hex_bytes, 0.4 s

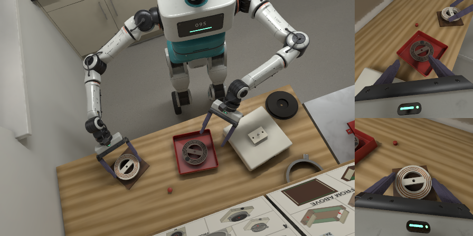R -364 1139 205, 38 72 -58, -84 1 -54, 128. L 49 1067 318, -40 75 -53, -82 -4 57, 100. Base. Camera 1181, -10 93 36, 99 10 0

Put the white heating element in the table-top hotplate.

7FE7FB82C7FA7F57EE5A35805D84AF87961270E9FF800800800
